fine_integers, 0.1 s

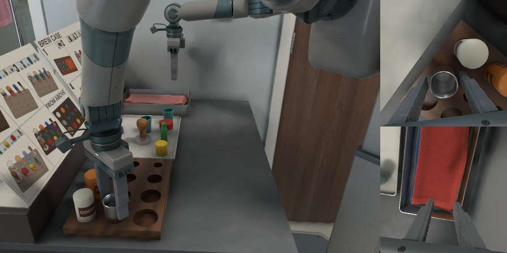R 733 104 143, 0 0 -100, 75 -66 0, 39. L 232 660 66, 0 0 -100, 100 7 0, 63. Base. Camera -319 894 571, 68 -57 -46, -64 -77 1
73262,10354,14302,-28559,-12993,-10,3853,23165,66025,6574,-21438,-22937,36,6273,0,0,0

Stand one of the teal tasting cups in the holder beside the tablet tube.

73241,10339,14311,-28556,-12992,-14,3853,23269,65818,10552,-21466,-22969,-49,6273,23,4,0
